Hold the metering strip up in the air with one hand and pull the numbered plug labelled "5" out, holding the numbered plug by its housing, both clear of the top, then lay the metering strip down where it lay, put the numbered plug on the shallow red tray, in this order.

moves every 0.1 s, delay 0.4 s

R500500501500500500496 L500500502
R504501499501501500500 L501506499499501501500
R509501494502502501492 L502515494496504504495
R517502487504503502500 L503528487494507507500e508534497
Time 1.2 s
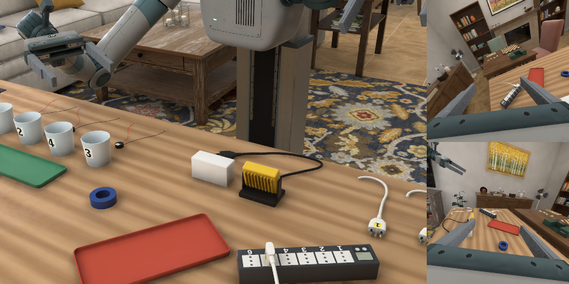C529 R427591498563519425423500436128e401631614 L572553452453536420421524557128e673528557

R524503480506504503490 L504540481492511509496e507540494
R531504475507506504500 L503550477492514509500e506545489
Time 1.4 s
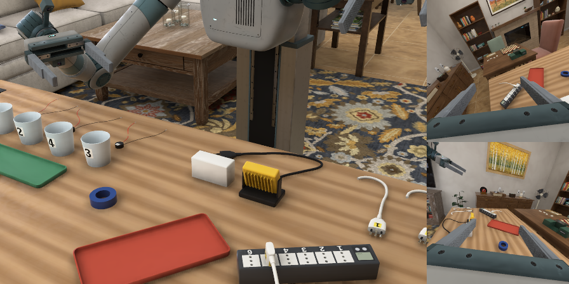C529 R427591498563519425423500436124e401631614 L572553452453536420421524557128e673528556

R535504472508507504491 L501556476493517509496
R537504471509508505500 L498558477495519506500
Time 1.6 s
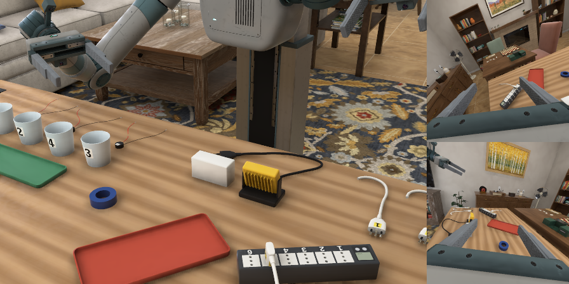C529 R429591496562521424422500437116e401631613 L572556450450533420422523558123e673531556

R538503471509507505490 L494557478496521503497
R538504471509508505500e516487457 L491554478498522500500
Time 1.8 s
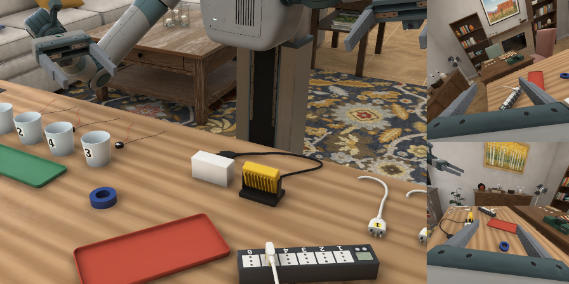C529 R433592492559525424421501439106e401630610 L573562446443525422425522562119e675538556

R538504471509508505491e520487455 L488550478500522497497
R539504470509508505500e522485453 L485547479502521494500
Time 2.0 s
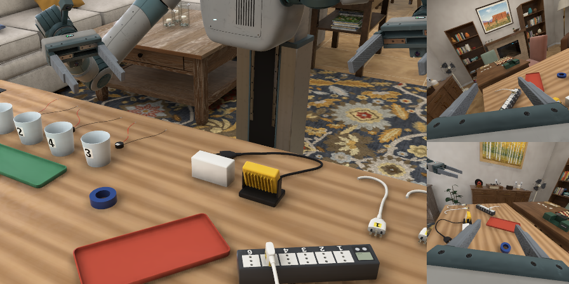C529 R438592489556529423419502441097e402629605 L573569443436520426429521567115e676547553

R538504470509507505490e523483453 L482545479504520492497
R538504471509507505500 L479543479505519490500
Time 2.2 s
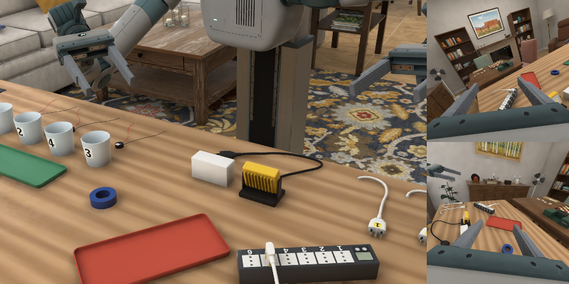C529 R446593482551537422416503446087e404627599 L572582437424516436440522577112e675553548

R538503471509508505491 L476542478506518489497
R538504471509508505500 L474542476508516487500
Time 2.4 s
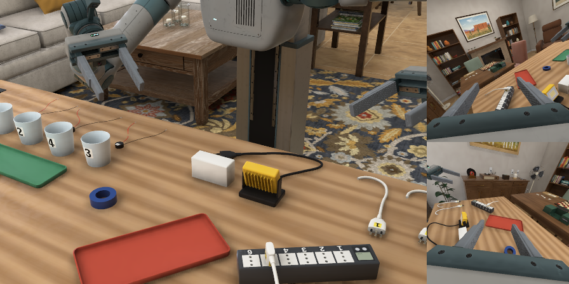C529 R451594478547541422414503449078e407625592 L571588434419516444448522583109e673553539

R539503472509508504490 L471542474509513486497
R538503472509508504500 L469542472510510484500
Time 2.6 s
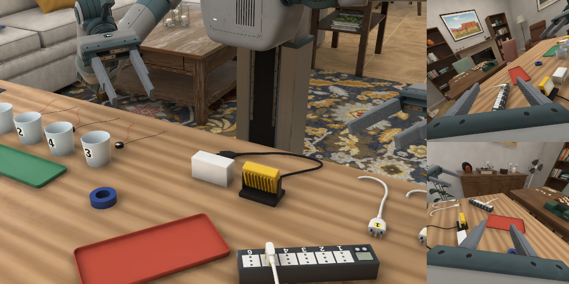C529 R458594472543547422412503453068e411622584 L568596430413521455460523589106e668551528

R538503472509507505493 L467541471511508482497
R536503473509507505500 L466539470511505481500
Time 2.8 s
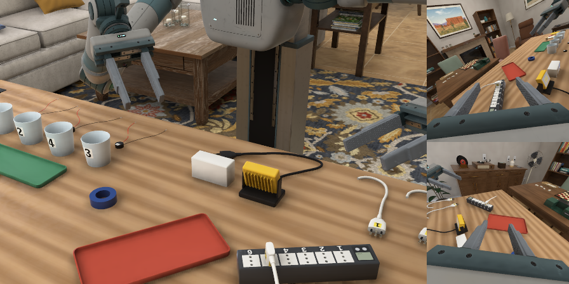C529 R465595467538552423410503457059e416619576 L564603426410528466472522593103e663551517

R534503476508506504496e527465465 L465537470511503481500
R529502480506506503500e516462471 L468532473510501482500
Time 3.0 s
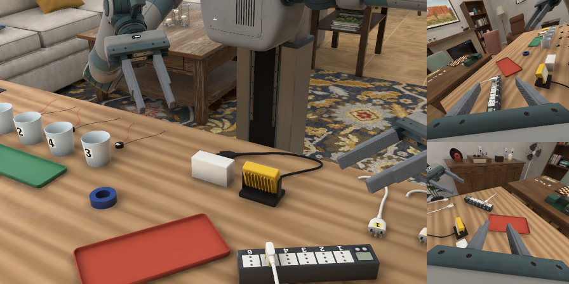C529 R473596461532558425407503463049e421615569 L558612420410538479484517597100e657555508

R522501485505505503500e507462478 L473525477508500485500
R514501491503503502500e503471485 L481516485505500489500
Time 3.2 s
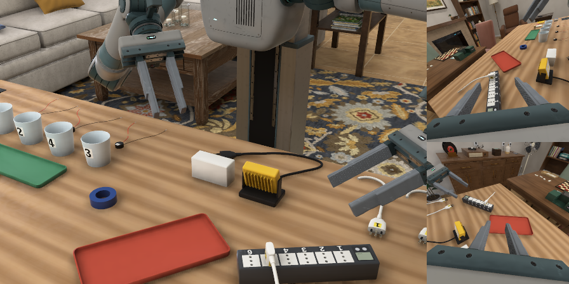C529 R478596457528562427406502466042e427611562 L554618416413546485490513599097e650561499

R507500496 L490508493502500494497
L497502499500500497497
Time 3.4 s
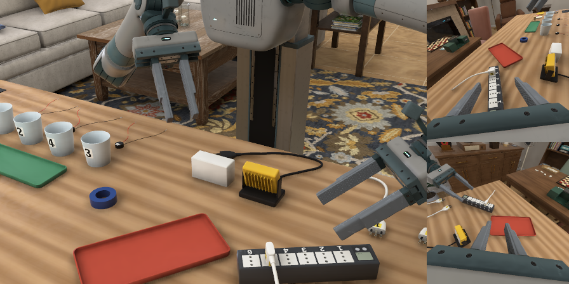C529 R486597451522568430404501471038e432606555 L547626410419558492494505600097e642566491

R501499501500500500500 L500500501
hold
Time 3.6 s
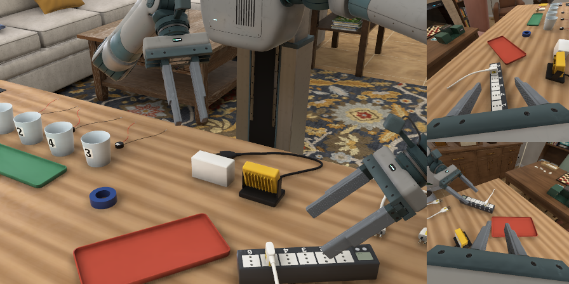C529 R490597448519570431404500474038e434599552 L542630405424565496495501600097e633570485

hold
hold
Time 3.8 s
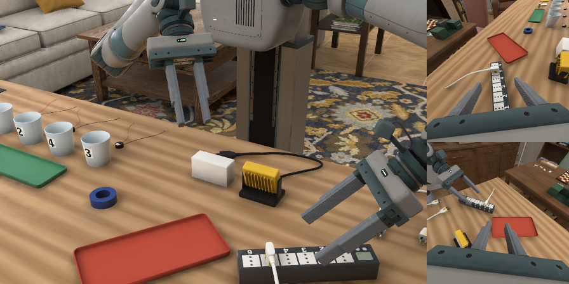C529 R491597447518571432403500474038e434596550 L540631404426568497495500600094e629570482

hold
R500500502
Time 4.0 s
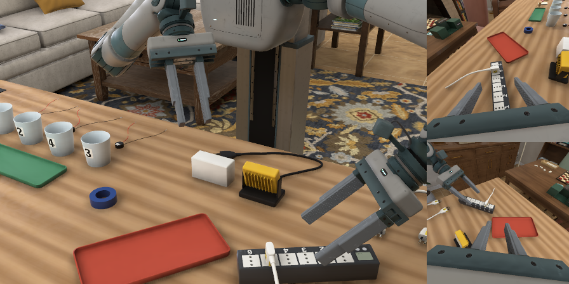C529 R491597447518571432403500474038e434596550 L541631404427568497495500600094e629570482

L500500501
R500501503 L500500502
R500501503
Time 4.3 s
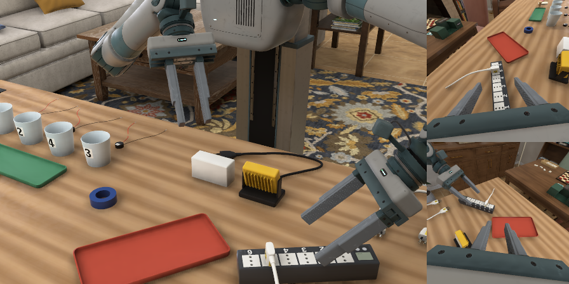C529 R491597447518571432403500474038e434596550 L540631404427568496495500600094e629570482

hold
L500500502
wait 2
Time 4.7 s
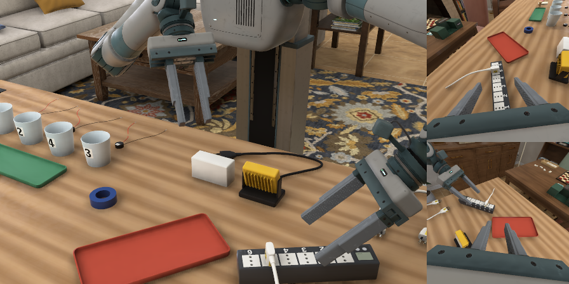C529 R491597447518571432403500474038e434596550 L540631404427568496495500600094e629570482

L495506501
L489513501e490504495
L481522500e484507492
L477527500500499500488
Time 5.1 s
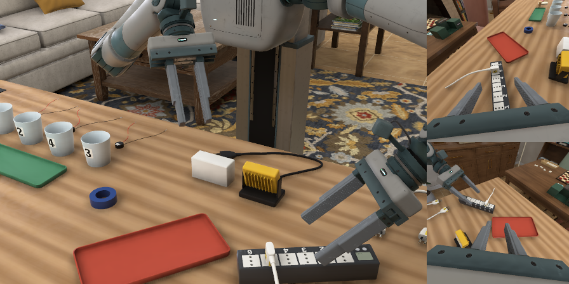C529 R491597448518571432403500474038e434596550 L541632404427568496495500600094e629570482

L477527499
L479525500500500500483
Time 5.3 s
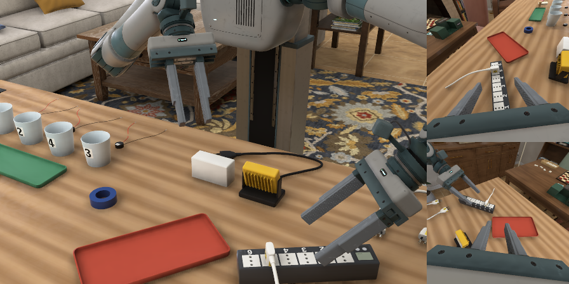C529 R491597448518571432403500474038e434596550 L540632404427568496495500600094e629570482

L483520500
L486517501
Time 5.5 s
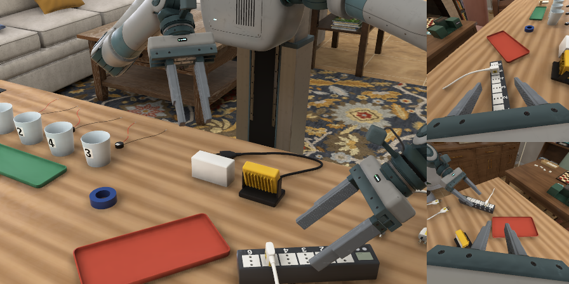C529 R491597448518571432403500474038e434596550 L538635404427568496495500600094e627571480

R500500502 L491510501
L495505501
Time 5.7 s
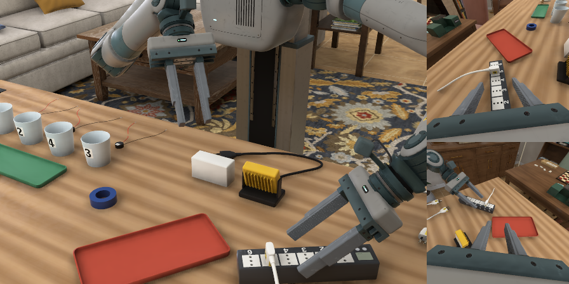C529 R491597448518571432403500474038e434596550 L533640404427568496494500600082e623574479

hold
hold
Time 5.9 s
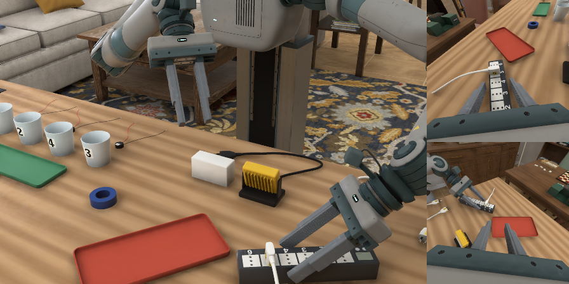C529 R491597448518571432403500474038e434596550 L530644404427568497495500600068e620576478

L500500502500499500460
L500500502500499500460
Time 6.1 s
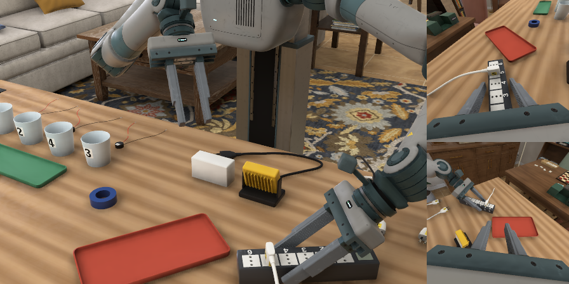C529 R491597448518571432403500474038e434596550 L528646403427568497495500600068e619577477

L500500501499500500460
L500500501500500500490
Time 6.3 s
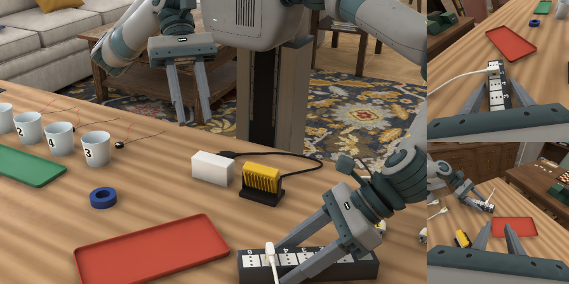C529 R491597448518571432403500474038e434596550 L528647403427568496495500600068e619577477

L500499501500500500490
L500490501500500500490
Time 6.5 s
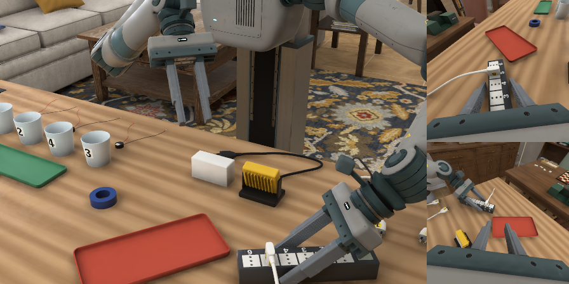C529 R491597448518571432403500474038e434596550 L528647403427568496495500600051e619577477

L500478502
L500463502
L499453503
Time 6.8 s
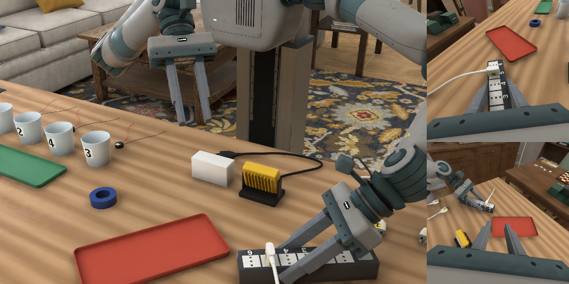C529 R491597448518571432403500474038e434596550 L528647403427568496494500600050e619577477

L497449505
L493450510500499500500
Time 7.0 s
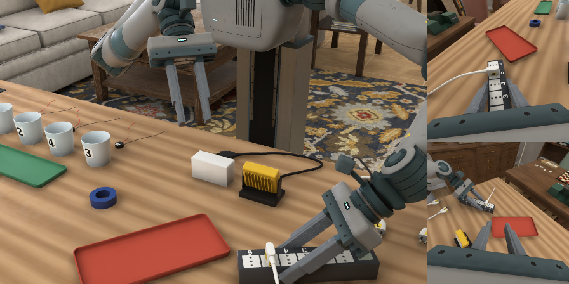C529 R491597448518571432403500474038e434596550 L528646403427568496494500600050e619577477

L484457521500497500500
L476465532500495500500
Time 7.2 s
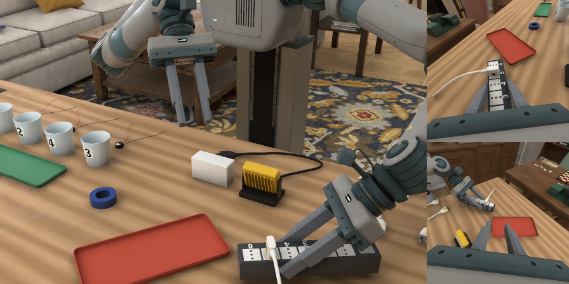C529 R491597448518571432403500474038e434596550 L528641403427568496494500600050e620575477

L469477542500494501500e513485506
L465486547500493501500
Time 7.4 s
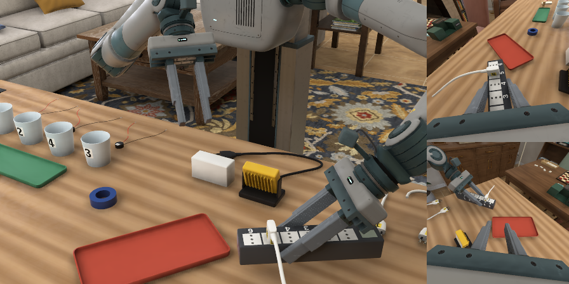C529 R491597448518571432403500474038e434596550 L528635404427568496494500600050e622571478

L462493550500493501500
L462495550500493500500
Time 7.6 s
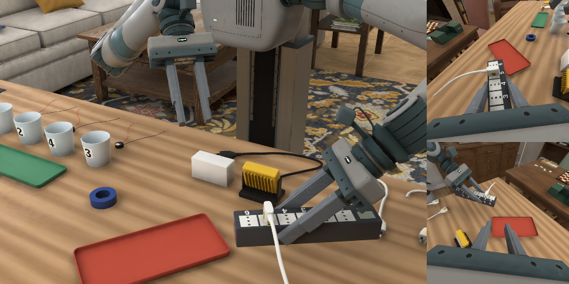C529 R491597448518571432403500474038e434596550 L526625406427569495493500600050e625568479

L462495549500493500500
L465495547500494500500
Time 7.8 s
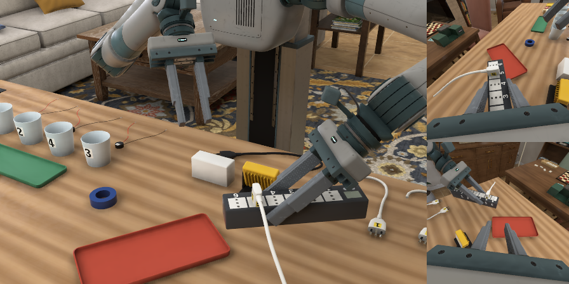C529 R491597448518571432403500474038e434596550 L520620412428568492489500599050e628565480

L470496540501495501500
L477497531501496501500
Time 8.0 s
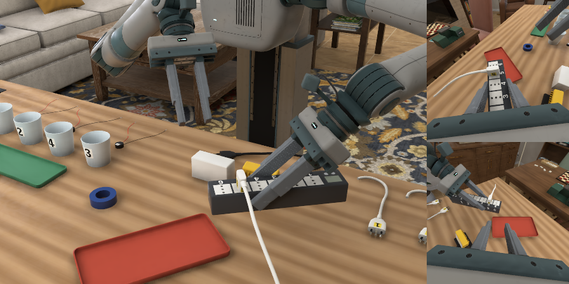C529 R491597448518571432403500474038e434596550 L514619421428568488484500599050e629564481

L487498519
L494499510500499500500
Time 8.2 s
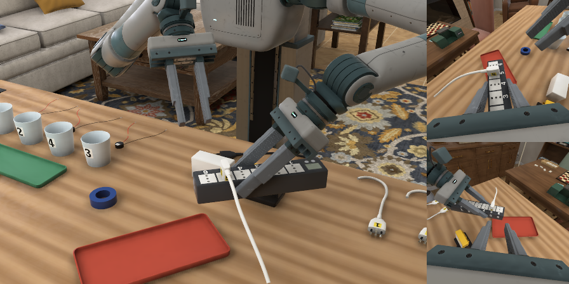C529 R491597448518571432403500474038e434596550 L509618427428568486481501598050e629563481

hold
hold
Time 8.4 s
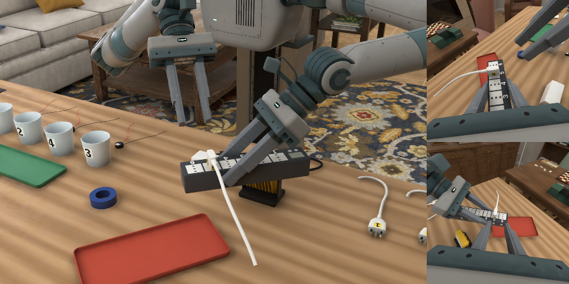C529 R491597448518571432403500474038e434596550 L502618436429568482476501597050e628563480

hold
hold
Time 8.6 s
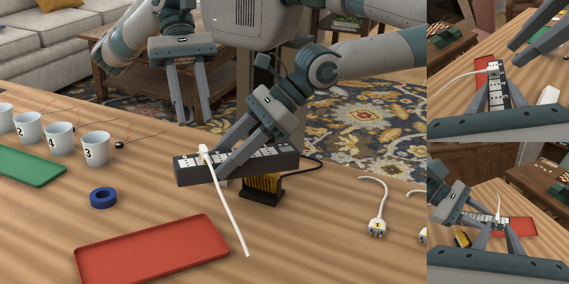C529 R491597448518571432403500474038e434596550 L499617440429568481474500597050e627563480

hold
hold
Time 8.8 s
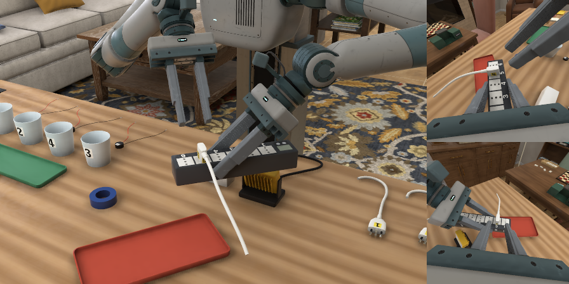C529 R491597448518571432403500474038e434596550 L498617440429568481474500597050e627563479

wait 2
R502507494500500500497
R504515486
R506521480499500500497e508496495
R506522479499500500495e505491494
R505520481e504491495
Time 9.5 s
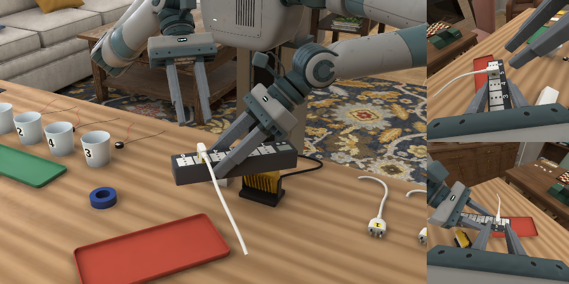C529 R491597448518571432403500474038e434596550 L498617440429568481474500597050e626563479

R504517484e507495495 L499500502
R502512490
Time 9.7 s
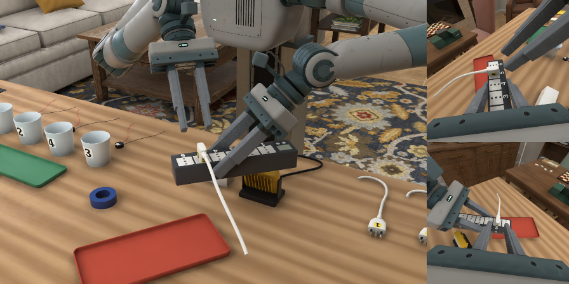C529 R492600445518571432403500474032e435596549 L498617440429568481474500597050e626563479

R501506496
hold
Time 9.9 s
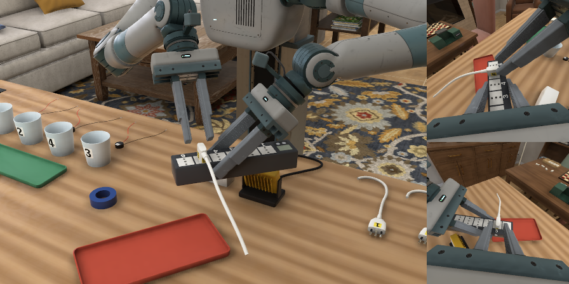C529 R493604440518571432403500474030e436595549 L498617440429568481474500597050e626563479

hold
R500500502500500500470
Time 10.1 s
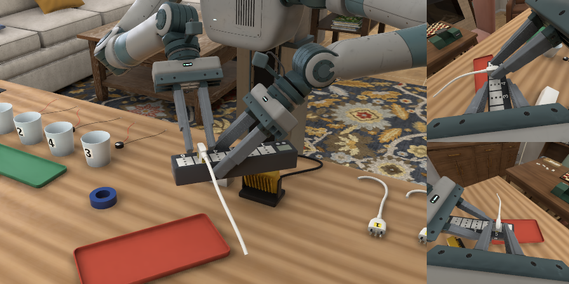C529 R494607438518571432403500474030e437594548 L498617440429568481474500597050e626563479

hold
hold
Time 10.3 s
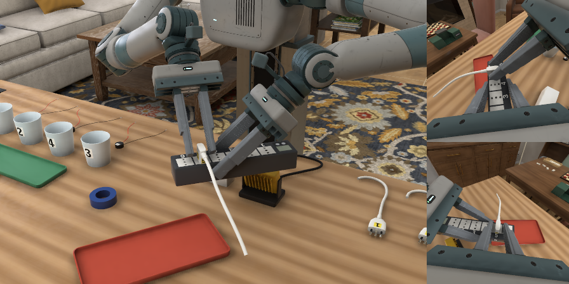C529 R494608437518571432403500474030e438595548 L498617440429568481474500597050e626563479

hold
R500499501
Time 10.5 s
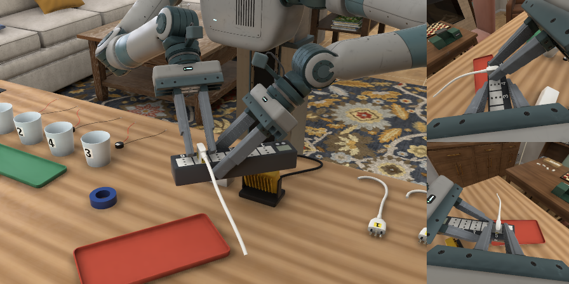C529 R494608437518571431403500474030e438595548 L498617440429568481474500597050e626563479

R500495501 L500500502500500498500
R500490501499500500500 L501501502
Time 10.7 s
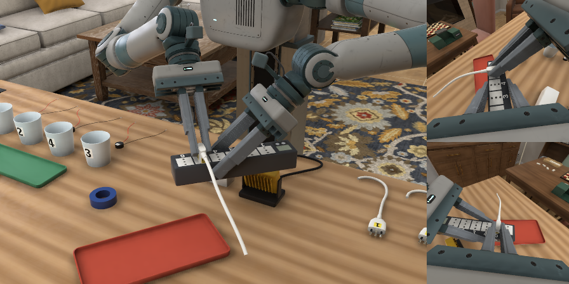C529 R494608437518571432403500474012e438595548 L498617440429568481474500597050e626563479

R500485502498500500500 L501503502501500496500
R501481502 L502507503
R501476502 L502510503502500495500
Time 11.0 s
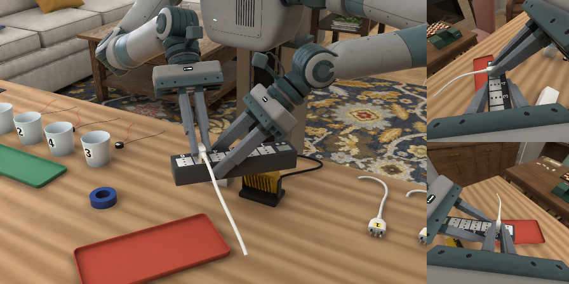C529 R494608437518571432403500474012e438595548 L498617440429568481474500597050e626563479

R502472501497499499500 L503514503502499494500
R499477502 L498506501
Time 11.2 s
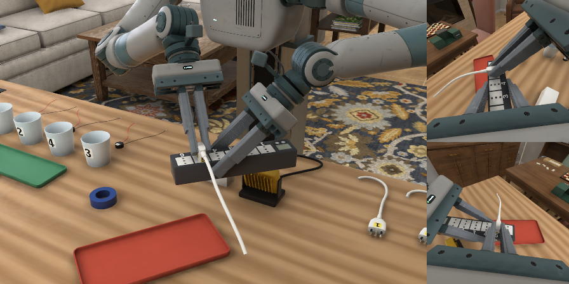C529 R494607437518571432403500474012e438594548 L498617440429568481474500597050e626563479

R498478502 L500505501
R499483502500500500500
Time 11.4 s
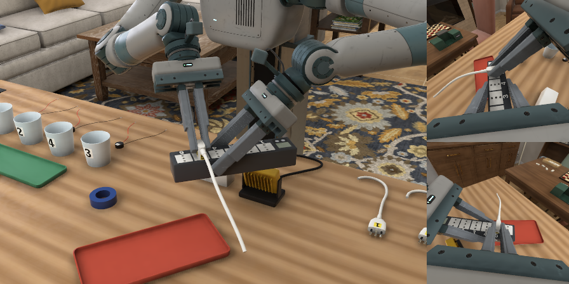C529 R494605436518571431403500474014e438593547 L498616440429568481474500597050e626563479

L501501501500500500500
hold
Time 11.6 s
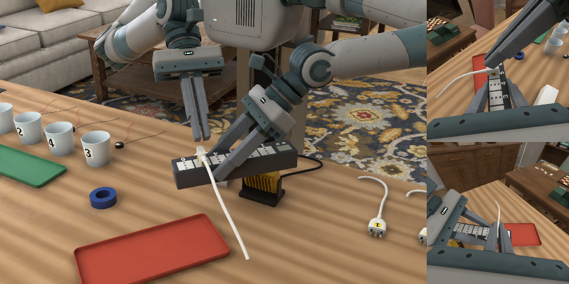C529 R495599437519569430403500474000e437590546 L498619441432571482474499597050e625563479

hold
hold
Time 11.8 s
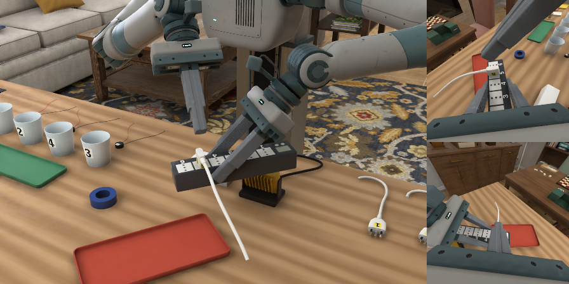C529 R494596436519569430403500474000e437588546 L498620440433572482474500596050e624563478

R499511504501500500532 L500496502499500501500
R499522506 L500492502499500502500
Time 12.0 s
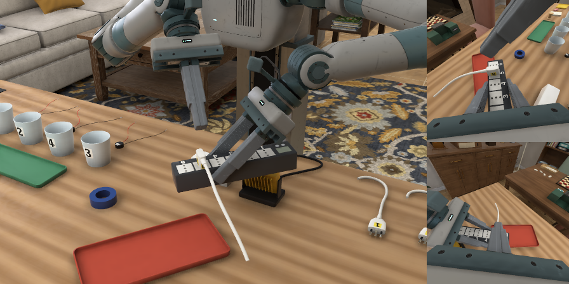C529 R494594437519569430403500474000e437587545 L498620440432571482474499596050e624563478

R499528504502500500500 L499490502499500503500
R500528500 L499490502499500503500
R500524497
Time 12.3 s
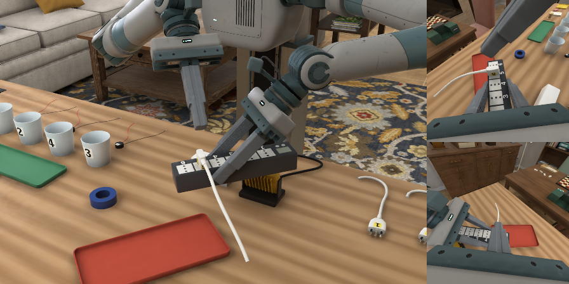C529 R494594437519569430403500474000e437587545 L498620440432571482474499596050e624563478

R501521497
R501514498
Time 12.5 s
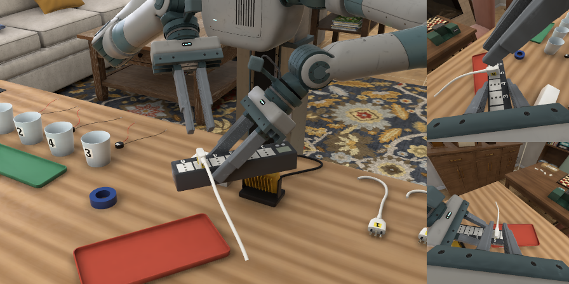C529 R494596437519570431403500474025e437588546 L498620440432571482474500596050e625563479

R501508500
hold
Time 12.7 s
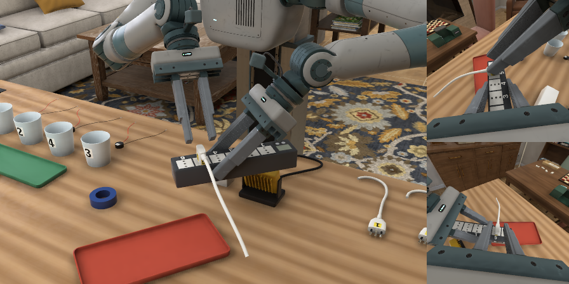C529 R494602437519571432403500474032e437591547 L498618440430569481474500596050e626563479

hold
L500499502
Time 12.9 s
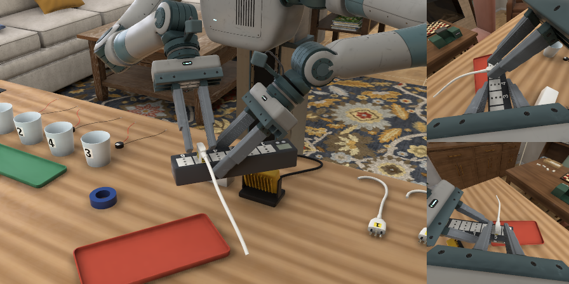C529 R494606436519571432403500474032e437593547 L498617440430569481474500596050e626563479

R500500501500500500468
hold
